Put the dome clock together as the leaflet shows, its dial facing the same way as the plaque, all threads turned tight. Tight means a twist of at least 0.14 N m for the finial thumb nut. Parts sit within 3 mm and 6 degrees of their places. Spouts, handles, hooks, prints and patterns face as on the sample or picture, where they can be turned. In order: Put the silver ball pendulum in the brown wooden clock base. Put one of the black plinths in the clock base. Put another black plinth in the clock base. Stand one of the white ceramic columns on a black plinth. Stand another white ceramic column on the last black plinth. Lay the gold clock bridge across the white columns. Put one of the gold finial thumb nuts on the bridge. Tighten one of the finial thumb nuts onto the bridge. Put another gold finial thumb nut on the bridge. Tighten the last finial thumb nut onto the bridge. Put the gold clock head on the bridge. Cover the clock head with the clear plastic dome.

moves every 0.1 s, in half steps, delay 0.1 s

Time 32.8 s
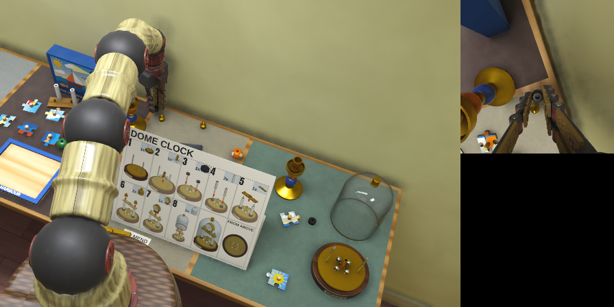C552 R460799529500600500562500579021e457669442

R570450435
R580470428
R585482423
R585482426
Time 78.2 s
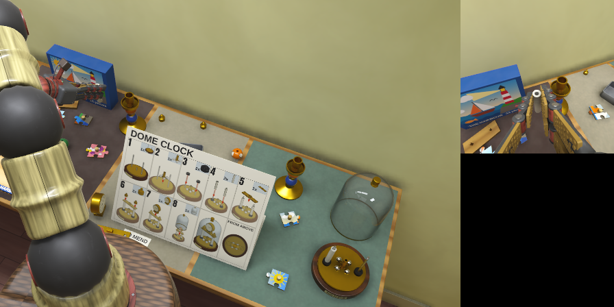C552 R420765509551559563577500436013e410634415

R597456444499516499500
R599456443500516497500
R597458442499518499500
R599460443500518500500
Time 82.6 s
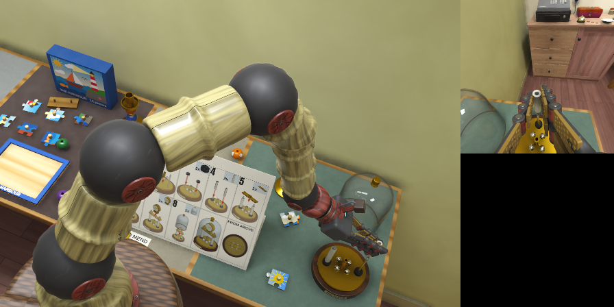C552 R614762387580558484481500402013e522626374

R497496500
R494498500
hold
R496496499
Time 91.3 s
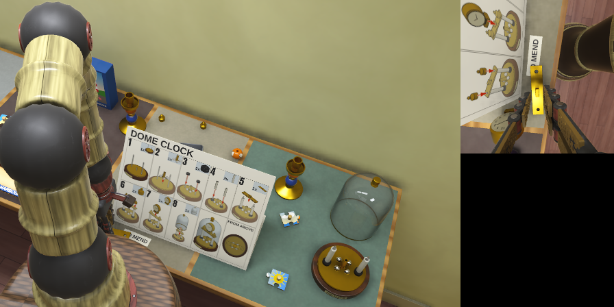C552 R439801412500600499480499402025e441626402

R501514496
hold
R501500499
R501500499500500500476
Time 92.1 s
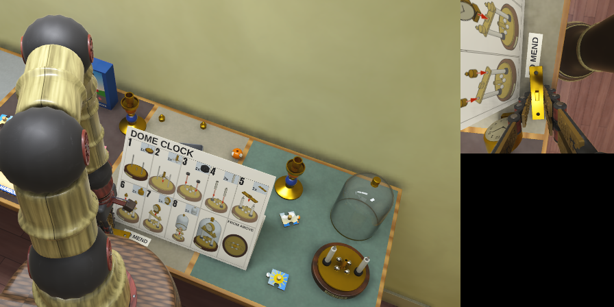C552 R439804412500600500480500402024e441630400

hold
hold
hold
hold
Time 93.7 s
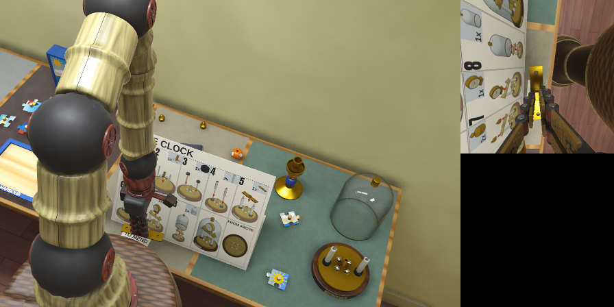C552 R467788405497600492478492403007e466614408

R612468476
R612470476501502496500
R610470477
R600472478
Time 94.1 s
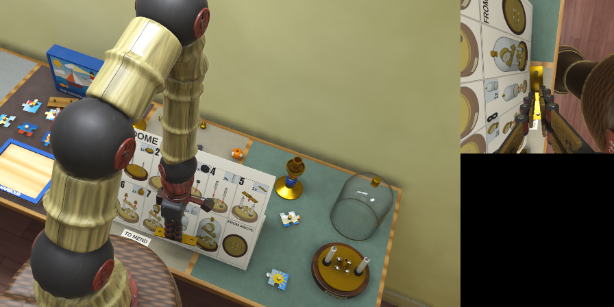C552 R490782400497600494477493403007e487608400

R589476481500502497500
R578478484
R559480486501502499500
R547484487
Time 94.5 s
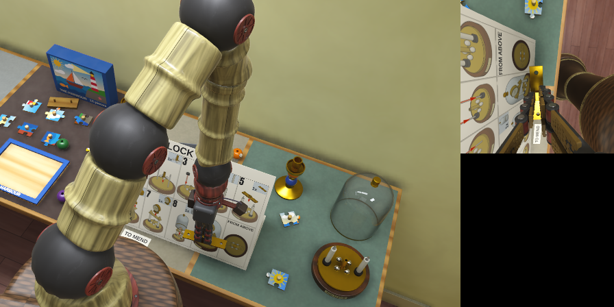C552 R508777397498600494476494403007e503603395

R541486490
R540486489500500500500e518496479
R551484491
R573476483
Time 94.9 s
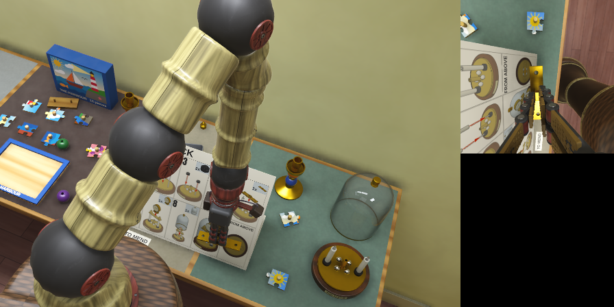C552 R517776395499600495476495403007e510602391

R606462484504502499500
R614472481
R613476485501502499500
R612478490501502499500
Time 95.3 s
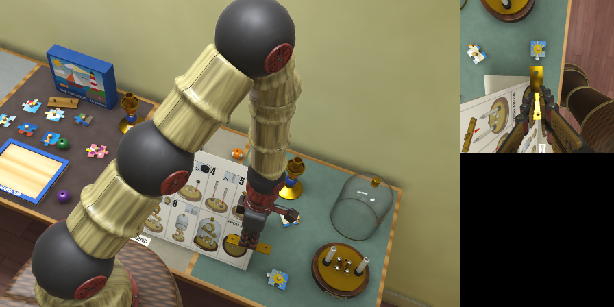C552 R539771392498600497474496403007e516600378

R612482493
R612484493501500496500
R610486494503502497500
R612488495
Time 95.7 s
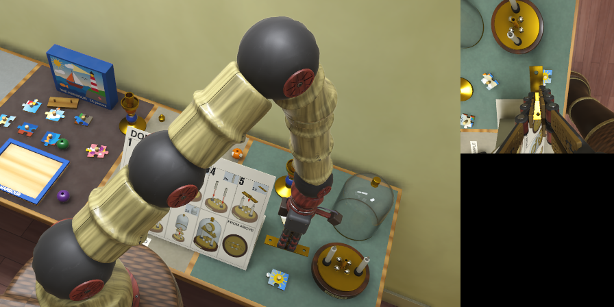C552 R563768390498600498473498404007e524602371

R612492498501502499500
R613494500
R610496502503502497500
R605496502503502497500
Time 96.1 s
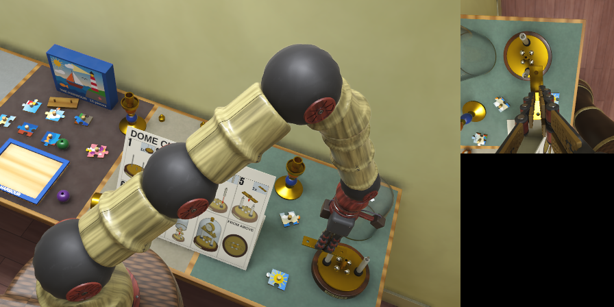C552 R587768390498600499472499404007e533609367

R589500501
R559510500500502497500
R531516500
R508510500
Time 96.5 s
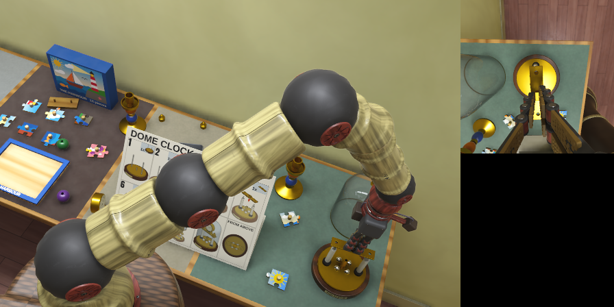C552 R604770391498600500470499404007e540618365

R500498500
R496494499501500499500
hold
hold
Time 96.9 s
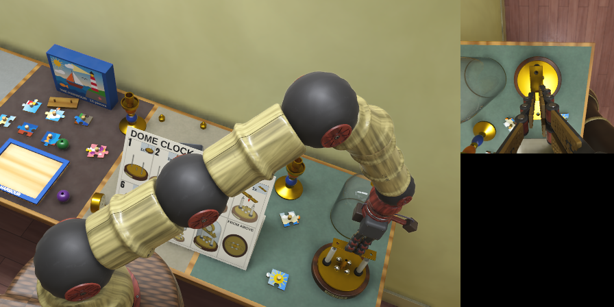C552 R605771391499600500470500405007e541620366

R497502497
R497508497
R497510497
R497506497
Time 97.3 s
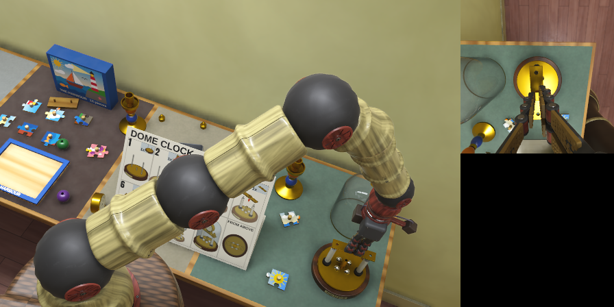C552 R605772391499600500470500405007e542621366

R496506499
R496508499
R496512499
R497518497
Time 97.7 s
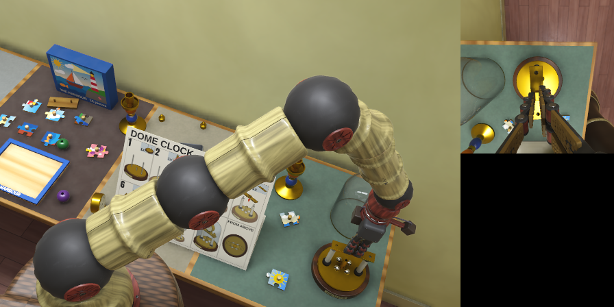C552 R605774391499600501470500405007e543622366

R497522497
R497524497
hold
hold
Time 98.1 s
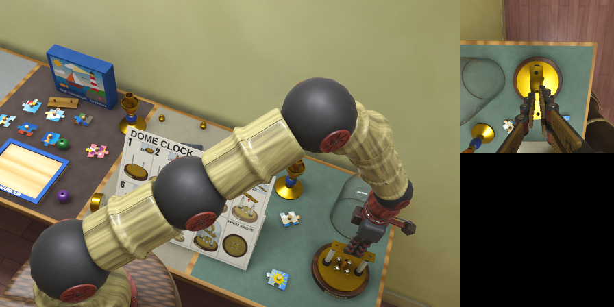C552 R605774391499600501470500405007e543623366

R494506497
R494492497
R494488497
hold
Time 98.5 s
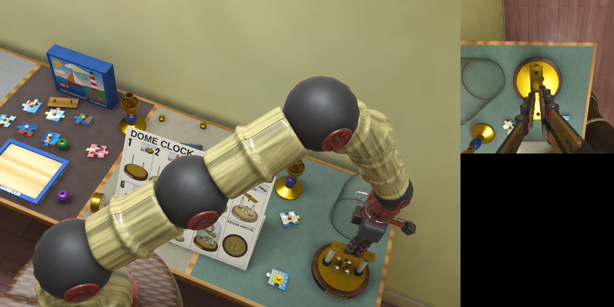C552 R605773391499600500470500405007e543622366

hold
hold
hold
hold
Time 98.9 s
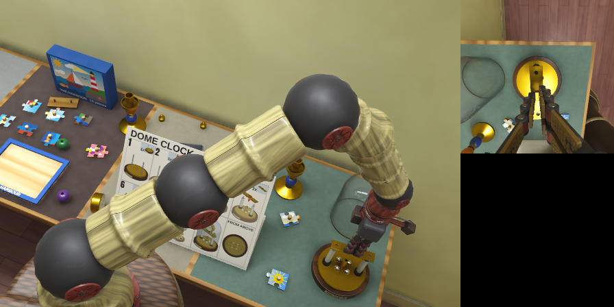C552 R604773391499600501470500405007e542621366

hold
R497498500
R497500500
R497502500
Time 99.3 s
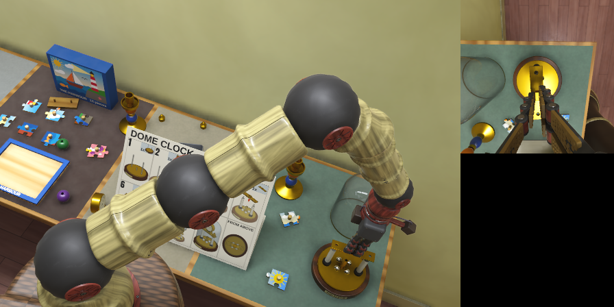C552 R604773391499600500470500405007e542621366

R499504499
R497506497
R497506497
R499506499
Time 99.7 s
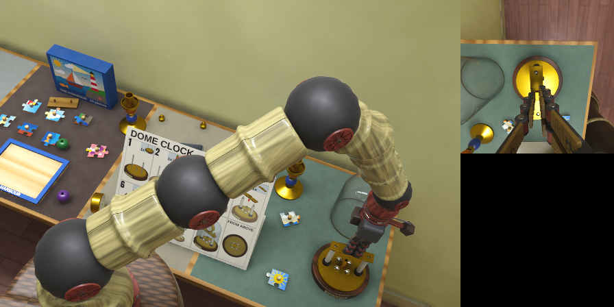C552 R604775391499600500470500404007e543622366

R499506499
R499504499
R499502499
hold
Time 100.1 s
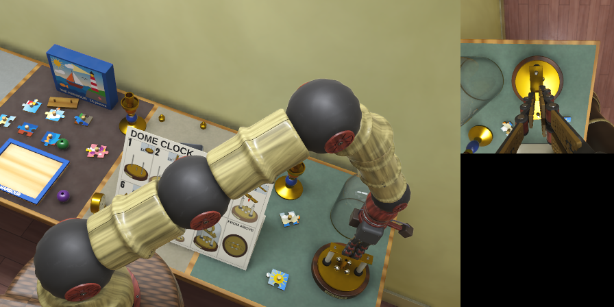C552 R605777391499600500470500404007e544624366

hold
hold
R499496499500500500513
hold
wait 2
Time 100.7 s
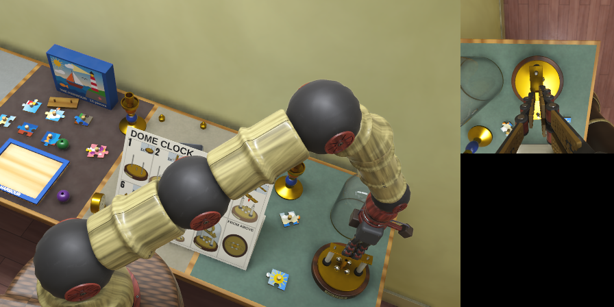C552 R605777391499600500470500404008e544624366

R496496499
hold
hold
hold
